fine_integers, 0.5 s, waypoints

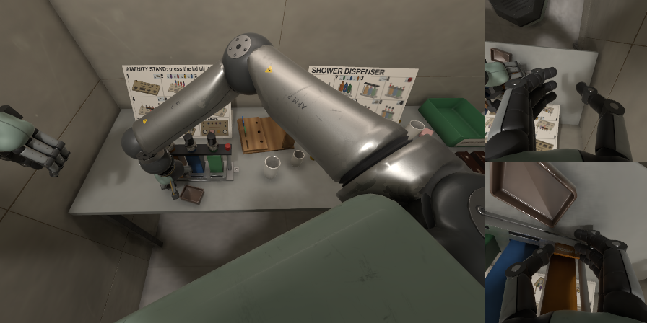R 550 33 43, 32 -6 -94, 1 100 -6, 31, tips 0 -28 145, 23 21 146, 0 21 146, -23 29 147. L 556 284 283, 1 0 -100, 40 92 1, 30, tips 0 25 145, 23 -23 147, 0 -23 147, -23 -23 147. Base. Head -26 55. Camera 121 -29 665, 51 -25 -82, -43 -90 0
54973,3348,4308,64,28118,-907,3143,0,-2840,14505,2303,2125,14584,0,2073,14555,-2303,2902,14702,55556,28382,28339,6429,30688,66,3031,0,2529,14527,2303,-2316,14691,0,-2272,14692,-2303,-2291,14679,0,0,0,-4460,9594

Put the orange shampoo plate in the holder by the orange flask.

54969,3346,4314,63,28116,-907,3954,0,-3218,14504,2303,2585,14586,0,2664,14559,-2303,3314,14703,55561,28368,28336,6431,30690,63,2988,0,2542,14522,2303,-2288,14715,0,-2340,14715,-2303,-2252,14722,0,2,0,-4454,9594
